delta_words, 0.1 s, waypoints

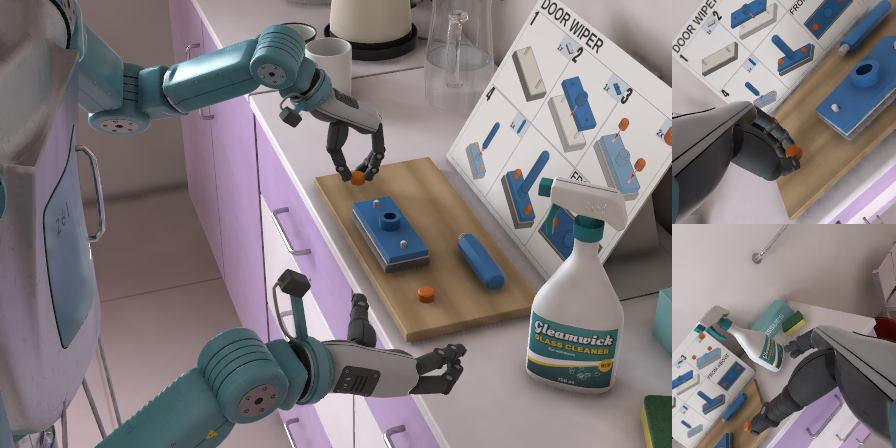R 62 754 927, 34 21 92, 86 33 -39, 96, tips 15 -12 123, 21 106 124, 4 106 125. L 17 861 1431, 2 100 1, -98 2 -21, 11, tips 15 -31 124, 22 -62 126, 4 -53 124. Base. Camera 1710, -1 55 83, 100 2 0

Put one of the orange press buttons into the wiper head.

R right 0 L right 10 up 30 near 50 cw 4 close 11t502489497i500508498m500501500
